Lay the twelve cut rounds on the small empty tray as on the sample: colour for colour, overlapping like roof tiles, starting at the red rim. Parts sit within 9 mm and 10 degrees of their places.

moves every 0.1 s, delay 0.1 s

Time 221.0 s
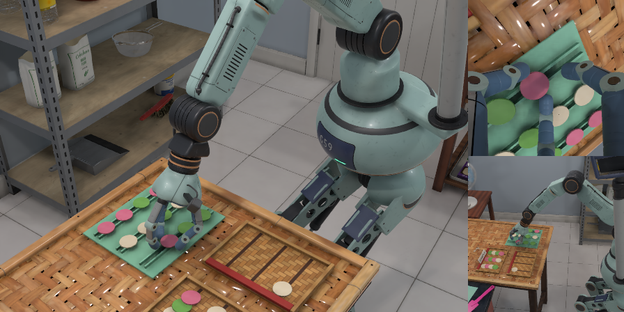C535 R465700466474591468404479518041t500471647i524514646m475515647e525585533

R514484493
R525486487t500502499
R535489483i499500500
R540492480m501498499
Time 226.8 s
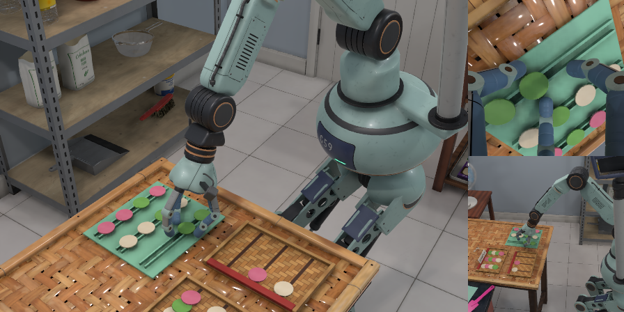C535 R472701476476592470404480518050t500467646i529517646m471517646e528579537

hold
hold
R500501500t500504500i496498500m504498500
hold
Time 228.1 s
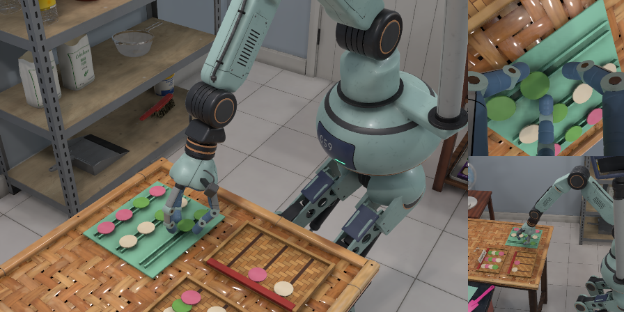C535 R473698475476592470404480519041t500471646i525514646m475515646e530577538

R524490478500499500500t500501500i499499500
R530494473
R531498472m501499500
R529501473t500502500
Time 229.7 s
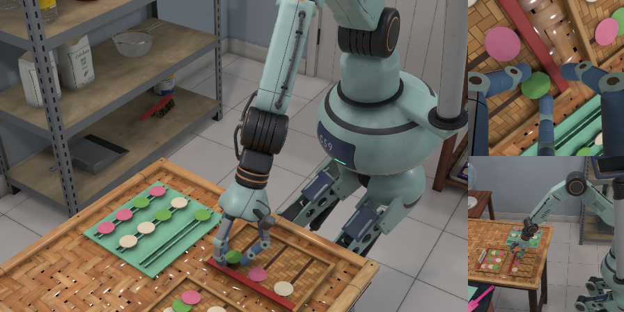C535 R497700454476592469404480517038t500473646i523513646m476514647e539579527

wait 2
Rm501499500
R500500500m500499500
Rt500497500i502501500m498501500
Rt500495500i504502500m496502500
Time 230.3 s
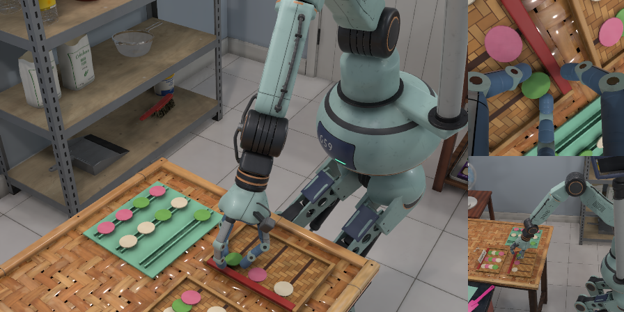C535 R497701454476592469403480517038t500473646i523513646m476514647e538580526

Rt500493500i505503500m494503500
Rt500493500m494503500
Rm495503500
Rt500495501m496502500
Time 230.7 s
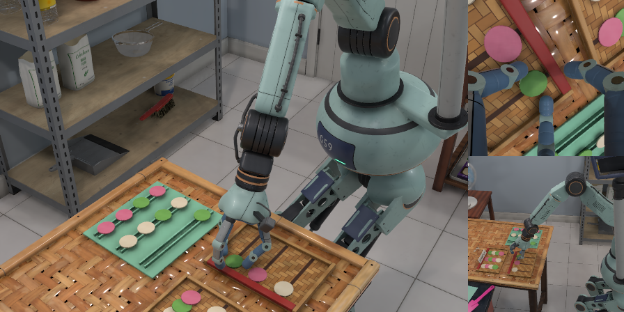C535 R497701454476592469403480517047t500468646i527516646m472516647e538580526

Ri501501500
hold
R499499500t500499500i499499500m501499500
R499495500
R497490503t500501500
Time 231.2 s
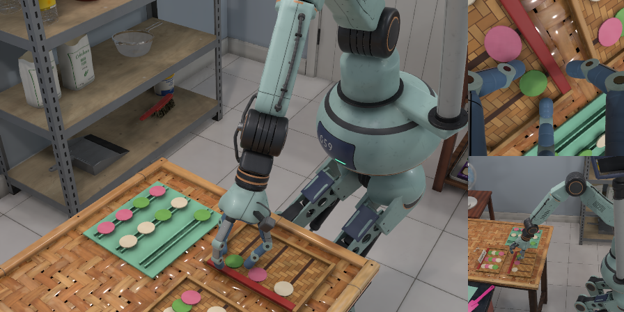C535 R497700454476592469403480517052t500465646i529517646m470518646e538579527

R494486509m501499500
R487485517t500499500i501501500
R479487525t500501500i502501500
R474490531m499500500
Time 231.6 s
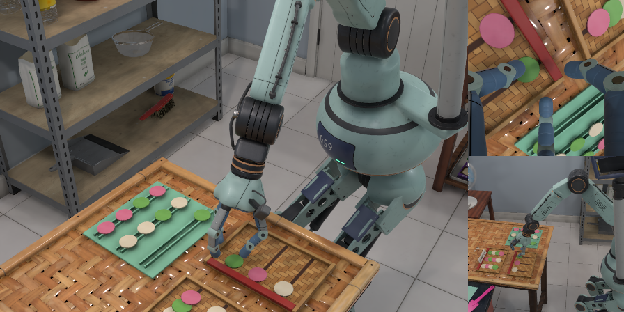C535 R494695458476592469403480517050t500466646i527516646m471516646e539576531

R471493535501501499500
R470495537
R470497537
R470498538
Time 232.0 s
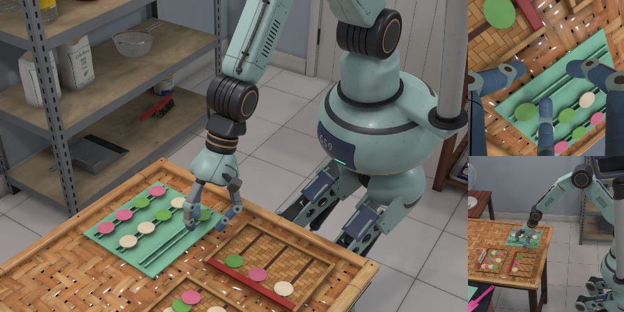C535 R481692473476592470403481518051t500467646i529517646m471516646e535572539

R470500538501500500500
R470501537
R470502537
R470504536
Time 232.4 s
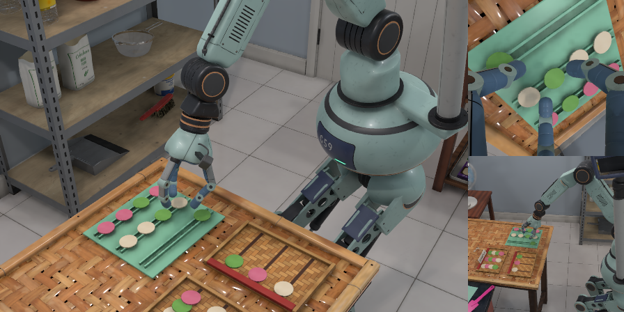C535 R468691489477592470403481518051t500467646i529517646m471516646e530571546

R473506534501500500500
R478507528
R484508519
R491507511
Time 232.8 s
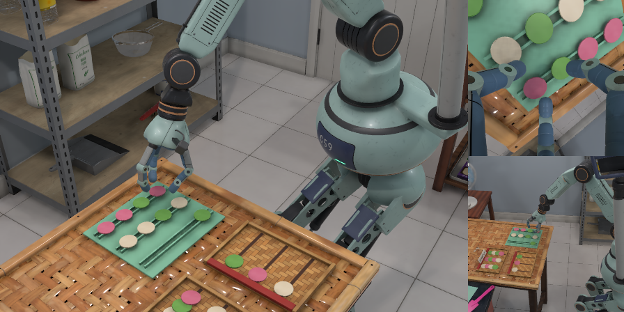C535 R457694503477593470403481518051t500467646i529517646m471516646e525573551

hold
hold
hold
hold
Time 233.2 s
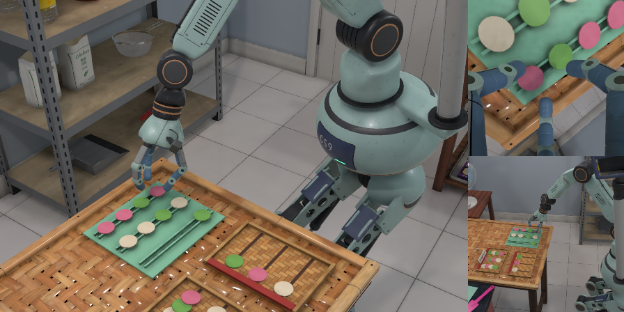C535 R454695506477593471403481518051t500467646i529517646m471516646e523575552

R500507499
R499513498
R499514499
R500511500
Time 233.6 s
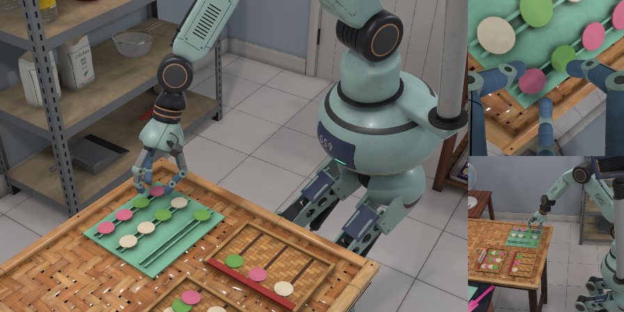C535 R454698506477593471403481518051t500467646i529517646m471516646e521576551

R501506500
R500502500
R500502500
Rt500499501
Rt500503501i496498501m504498501
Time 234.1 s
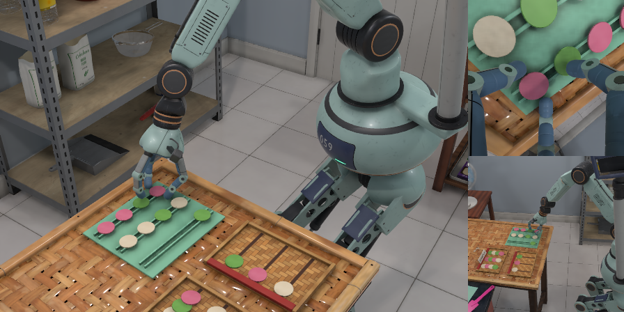C535 R454701506477593471403481518050t500467646i529517646m471517646e520578550

R500501500i496498500
Rt500504500i496498500
Rt500502499m502498499
Rt500503499i498499499m502499499
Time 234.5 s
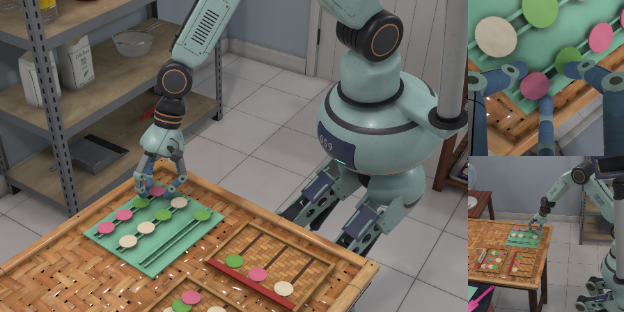C535 R455701506477593471403482518044t500469647i526515647m474515647e520577550

Rm502499499
hold
R500497500
R501492499
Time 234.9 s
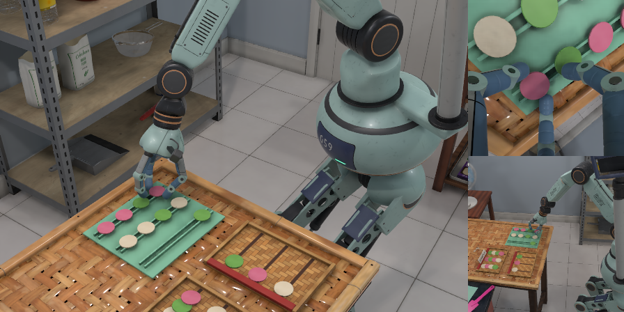C535 R454701506477593471403481518041t500471646i524514646m476515646e520578550

R506486494
R513483488
R521485479
R528488472
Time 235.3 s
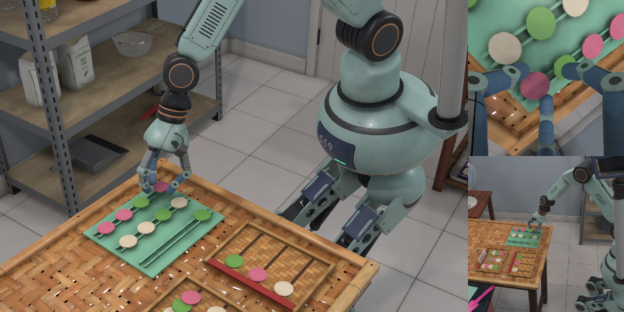C535 R458695502476593471403481518041t500471646i524514646m476515646e524574550

R533491468
R536493466
R538495465499499500500
R537496465
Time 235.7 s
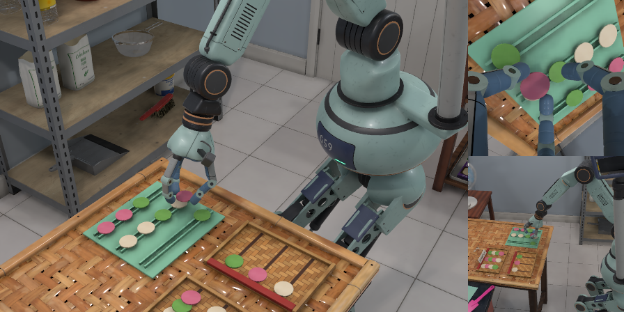C535 R473691488476593471403481517040t500471646i524514646m476515646e532570546

R538498464
R538499464
R538500464
R537500464
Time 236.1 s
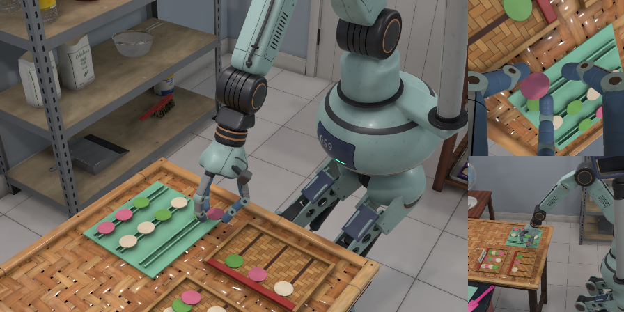C535 R489690473476593470403481517040t500471646i524514646m476515646e538569541

R537501465499499500500
R537502465
R537503465
R538505465
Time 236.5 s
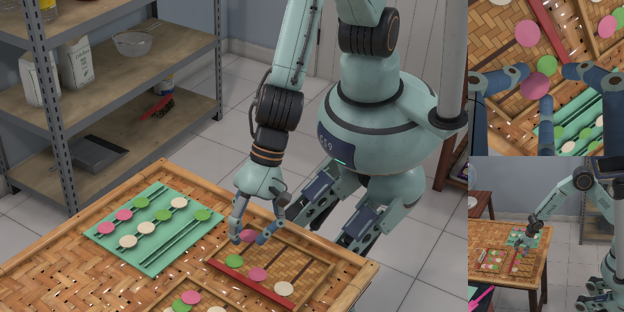C535 R506691457476592470403480516040t500471646i524514646m476515646e544571534

R535506467
R530507472
R523508479
R516509485
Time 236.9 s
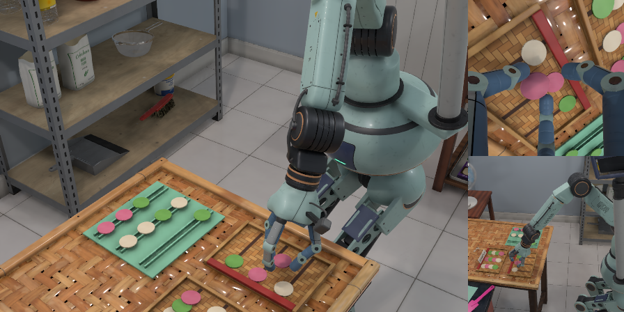C535 R520694444476592470403481516040t500471646i524514646m476515646e549575525

R508506492
R502502498499499500500
hold
hold
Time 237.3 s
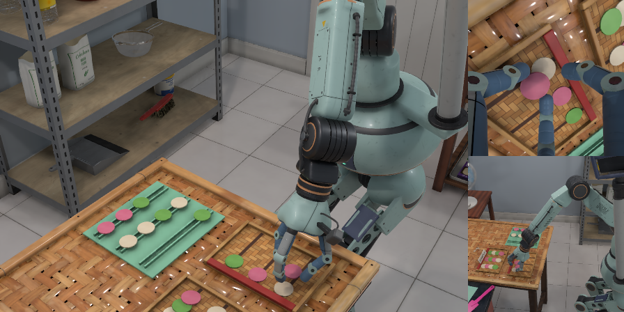C535 R523696441477592469403481516040t500471646i524514646m476515646e551578521

R500507500
R500514500
R500514500
R500509500
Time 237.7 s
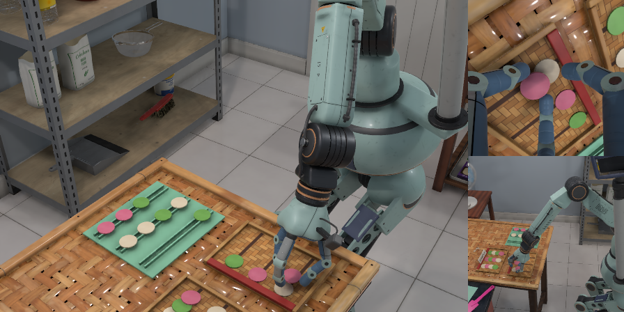C535 R523699441477592469403481516040t500471646i524514646m476515646e550579520

hold
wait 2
Rm500499500
Rt500498500i502501500m498501500
Rt500496501i504502501m496502501
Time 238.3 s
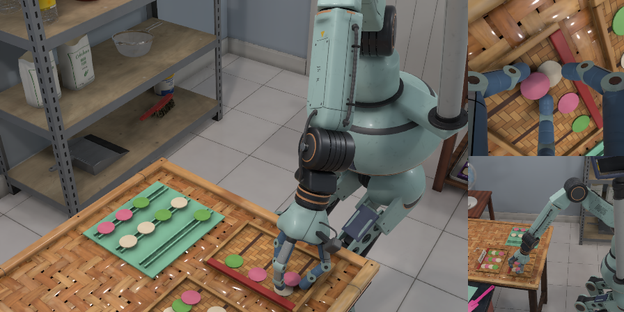C535 R523701441477592469403481516040t500471646i524514646m476515646e550580519

Rt500495501i505503501m496502500
Rt500495501
Rm497501500
Rt500496500
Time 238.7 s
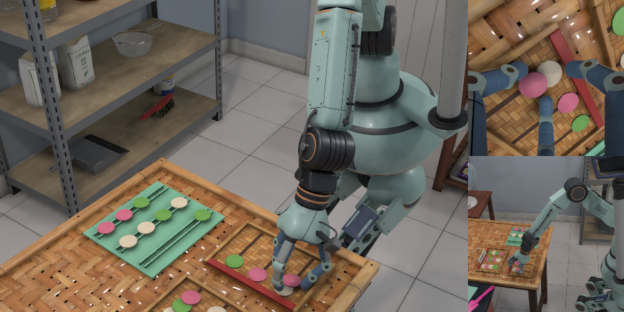C535 R523701441477592469403481516048t500468646i529517647m472516646e550580519

hold
Rt500496500
Rt500497501
R499499500
R500495500
R497490503
R491484509t500501500
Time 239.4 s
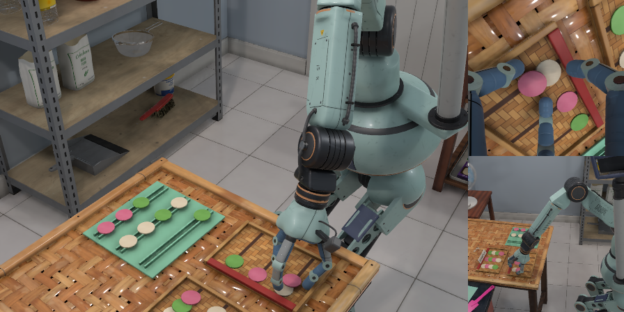C535 R523700441477592469403481516052t500464647i529517647m471517646e550580520

R483483517501501500500t500502500
R476487525
R469491531
R465493535501500499500
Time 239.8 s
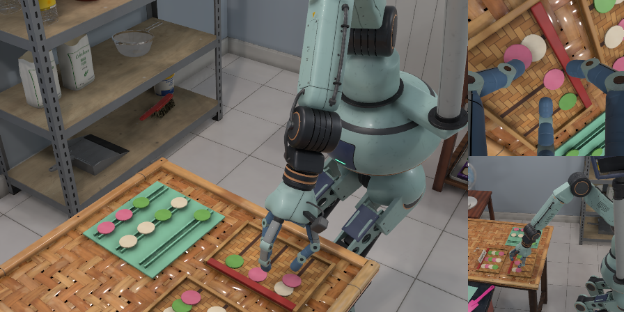C535 R516694448476592470403481516051t500466647i529517647m471517646e548574526

R463495538501501499500
R464498538
R464500537
R463501537501500500500
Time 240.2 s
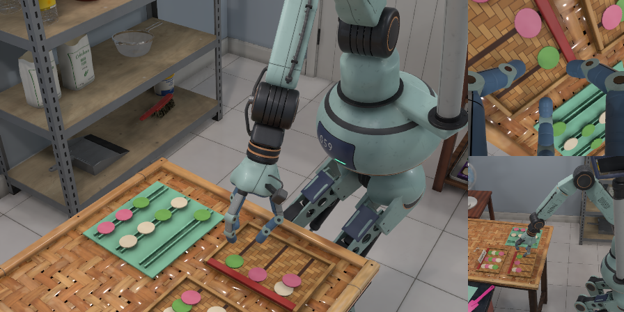C535 R501692464477593470403482517051t500466647i529517647m471517646e542570536

R465503536
R468505533501501500500
R473507528
R481509520501500500500
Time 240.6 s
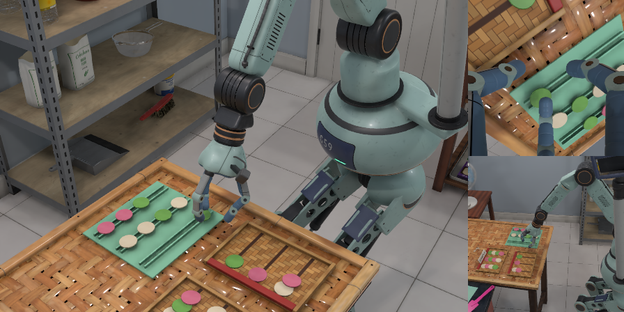C535 R485693480477593471403482518051t500466647i529517647m471517646e537570542

R488507512501500500500
R495503505
hold
hold
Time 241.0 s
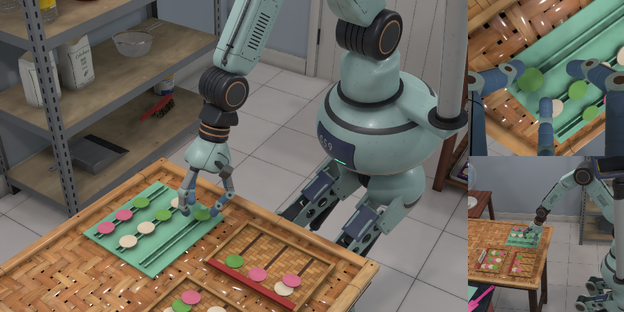C535 R480695485478593472403482518051t500466647i529517647m471517646e534571543

hold
R500507500
R500513501
R500514501
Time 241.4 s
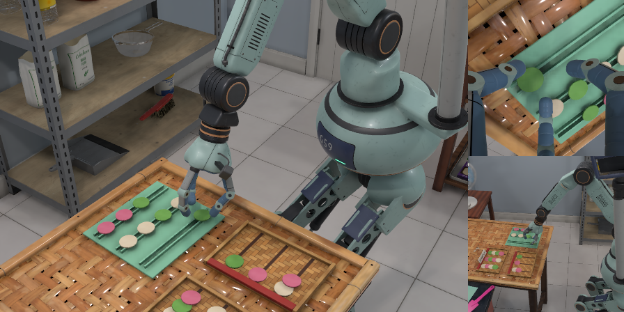C535 R480696486477593472403482518051t500466647i529517647m471517646e533571543

R500512500
R500506500
hold
hold
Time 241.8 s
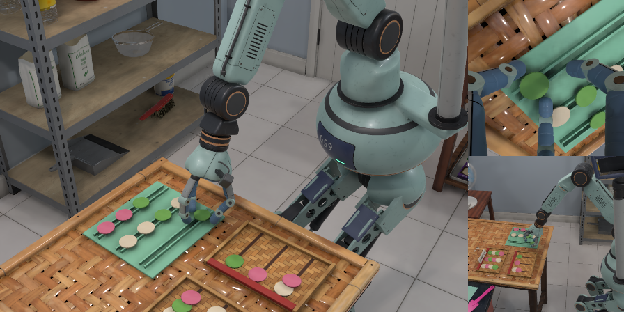C535 R480701486478593472403482518051t500467647i529517647m471517646e531574541

Rt500505500i496497500m504498500
R500500500
Rt500505500i496497500m504498500
R499501500t500501500i498499500m501499500
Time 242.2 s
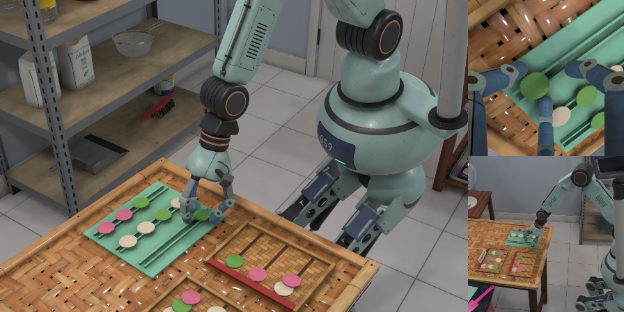C535 R480701486478593472403482518045t500470647i527515647m473515647e531574541

Rt500502500i498499500m502499500
R500500500
R500496500
R501491499t500502499i498499499m502498499
